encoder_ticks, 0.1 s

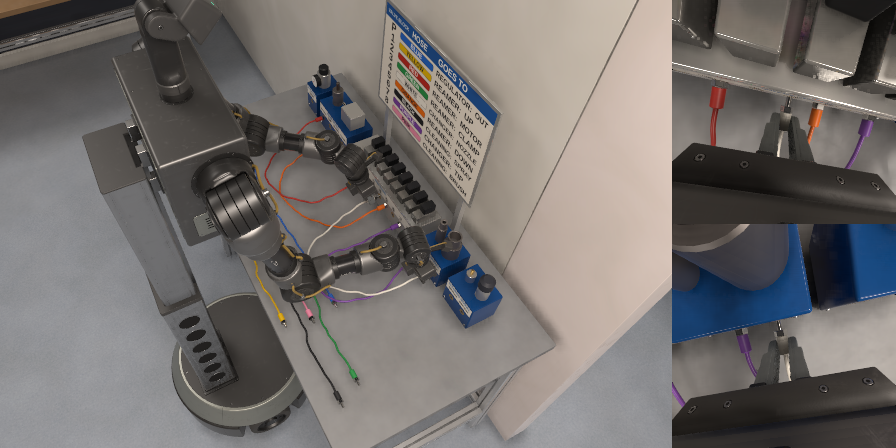R joints 11 -2 10 89 3 -84 -13, 534 -309 57, 27 1 -96, 0 -100 -1, 14. L joints 24 -2 -39 75 -28 -76 68, 534 3 58, 31 -8 -95, 0 -100 9, 14. Torso joints 936. Base. Camera -50 -907 1437, 26 51 -82, 89 -45 0
2175,2027,2165,3062,2081,1087,1897,14,2326,2028,1604,2899,1733,1181,2821,14,936,0,0,2048

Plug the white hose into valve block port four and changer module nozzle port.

2186,2029,2164,3046,2081,1092,1898,0,2335,2024,1607,2881,1734,1189,2816,0,936,0,0,2048
